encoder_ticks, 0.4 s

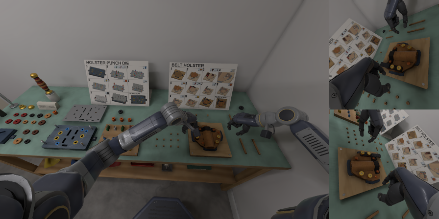R joints 80 69 -90 88 94 -61 -44, 472 -338 93, 0 0 -100, 70 71 0, 15, tips 15 25 125, 15 68 126, 6 43 72, -10 40 64, -22 39 58. L joints 5 45 -60 90 29 -75 18, 468 -100 93, 0 -1 -100, -71 70 -1, 16, tips 15 -26 124, 15 -68 126, 6 -44 74, -10 -41 66, -22 -39 59. Torso joints 601. Base. Head 3 48. Camera 112 2 640, 67 4 -74, 5 -100 0
2962,2837,1029,3055,3119,1350,1549,15,15,25,125,15,68,126,6,43,72,-10,40,64,-22,39,58,2106,2557,1361,3076,2382,1197,2251,16,15,-26,124,15,-68,126,6,-44,74,-10,-41,66,-22,-39,59,601,0,0,2048,2082,2594

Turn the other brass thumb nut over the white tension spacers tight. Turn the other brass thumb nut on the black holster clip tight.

2967,2854,1054,3011,3157,1316,1500,15,15,25,125,15,67,126,6,44,74,-10,40,66,-22,39,59,2148,2558,1368,3103,2408,1173,2219,15,15,-26,124,15,-68,126,6,-43,73,-10,-41,66,-21,-39,59,600,0,0,2048,2083,2594
